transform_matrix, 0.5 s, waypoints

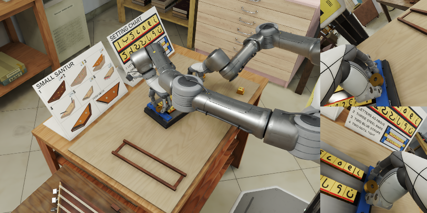R 627 -96 892, -1 0 -100, 94 -34 0, 28, tips 15 28 134, 27 72 135, 6 72 135, -11 47 60. L 678 129 894, -1 4 -100, 100 1 -1, 28, tips 15 -29 134, 27 -73 135, 6 -72 135, -11 -47 60. Base. Camera 115 921 1843, 41 -59 -70, -82 -57 0
right matrix: 0.338 0.941 -0.005 0.627 0.941 -0.338 -0.001 -0.096 -0.003 -0.005 -1.000 0.892; gripper: 0.028; thumb: 0.015 0.028 0.134; index: 0.027 0.072 0.135; middle: 0.006 0.072 0.135; ring: -0.011 0.047 0.060
left matrix: -0.009 1.000 -0.012 0.678 0.999 0.010 0.042 0.129 0.042 -0.011 -0.999 0.894; gripper: 0.028; thumb: 0.015 -0.029 0.134; index: 0.027 -0.073 0.135; middle: 0.006 -0.072 0.135; ring: -0.011 -0.047 0.060
base: 0.000 0.000 0.000

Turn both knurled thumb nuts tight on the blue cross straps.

right matrix: -0.560 0.829 -0.006 0.627 0.829 0.560 -0.003 -0.097 0.001 -0.007 -1.000 0.892; gripper: 0.034; thumb: 0.015 0.025 0.134; index: 0.025 0.075 0.135; middle: 0.006 0.075 0.135; ring: -0.011 0.046 0.065
left matrix: -0.807 0.589 -0.038 0.677 0.589 0.808 0.019 0.130 0.042 -0.006 -0.999 0.894; gripper: 0.033; thumb: 0.015 -0.026 0.134; index: 0.027 -0.076 0.135; middle: 0.007 -0.075 0.135; ring: -0.011 -0.044 0.067
